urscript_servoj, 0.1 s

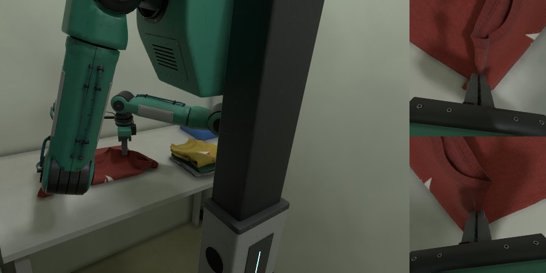R joints 17 -5 -43 79 4 -94 -26, 491 46 81, 7 -3 -100, 93 -36 8, 2. L joints 4 14 -15 97 11 -93 -56, 490 248 80, 7 3 -100, -95 -31 -8, 3. Torso joints 869. Base. Camera -490 470 603, 70 -60 -38, -62 -78 9
servoj([0.2985, -0.0925, -0.7424, 1.3871, 0.0645, -1.6361, -0.4587]) # right
rq_move(249) # right
servoj([0.0658, 0.2370, -0.2571, 1.6974, 0.1999, -1.6313, -0.9793]) # left
rq_move(249) # left
set_torso([0.869])
set_base([0.000, 0.000, 0.0000])

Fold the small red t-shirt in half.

servoj([0.2656, -0.0627, -0.7902, 1.4852, 0.0432, -1.6641, -0.4816]) # right
rq_move(255) # right
servoj([0.0112, 0.2681, -0.2698, 1.7927, 0.1964, -1.6265, -0.9952]) # left
rq_move(255) # left
set_base([0.000, 0.000, -0.0001])
